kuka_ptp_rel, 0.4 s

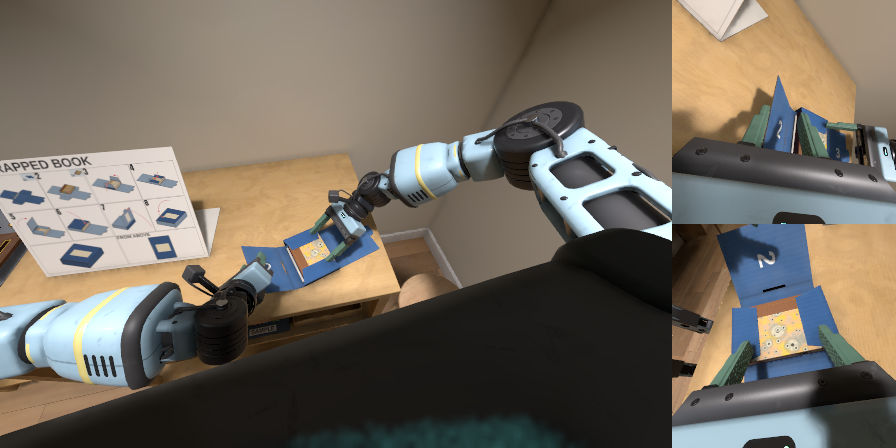R joints 108 29 -131 81 -10 38 -108, 486 -80 40, -15 74 -65, 98 20 0, 92. L joints 89 34 -109 130 2 -88 -46, 442 96 96, 81 -10 -57, 20 -88 43, 40. Torso joints 462. Base. Camera 149 -21 572, 58 -17 -79, -28 -96 0

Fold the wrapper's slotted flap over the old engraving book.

R: PTP_REL {A1 -0.04, A2 -0.07, A3 -0.02, A4 0.00, A5 0.01, A6 -0.06, A7 0.03}
L: PTP_REL {A1 3.10, A2 -8.94, A3 4.57, A4 -3.46, A5 9.63, A6 -6.40, A7 -4.21}
L: GRIP(39.6)
